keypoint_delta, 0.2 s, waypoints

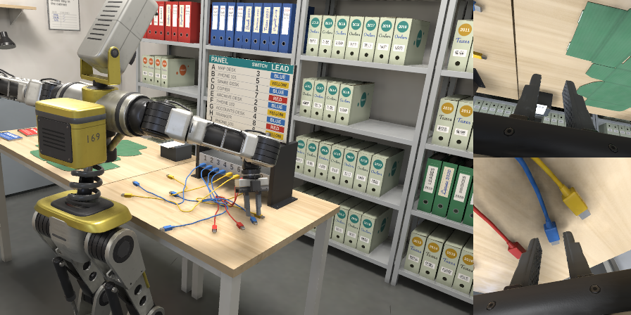R 100 610 1315, 12 94 -33, 94 0 34, 29. L -545 462 1687, 32 87 38, -76 0 65, 29. Base. Camera 647, 2 30 95, 100 -7 0

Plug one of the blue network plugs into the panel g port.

R501516496527500511473500492 L501500500
